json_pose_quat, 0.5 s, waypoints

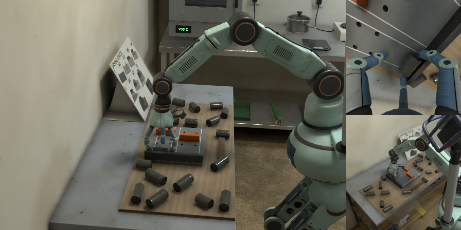R 569 115 61, 0 7 -100, 0 100 7, 79, tips 0 -47 147, 41 24 146, -41 24 146. Base. Camera 374 1714 993, 9 -89 -44, -99 -10 2
{"arm": {"position": [0.569, 0.115, 0.061], "rotation": [0.000, 0.001, 0.999, 0.033], "gripper": 0.079, "thumb": [0.000, -0.047, 0.147], "index": [0.041, 0.024, 0.146], "middle": [-0.041, 0.024, 0.146]}, "base": [0.000, 0.000, 0.000]}

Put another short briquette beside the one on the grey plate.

{"arm": {"position": [0.564, 0.042, 0.106], "rotation": [-0.002, 0.046, 0.999, -0.002], "gripper": 0.080, "middle": [-0.041, 0.024, 0.147]}}
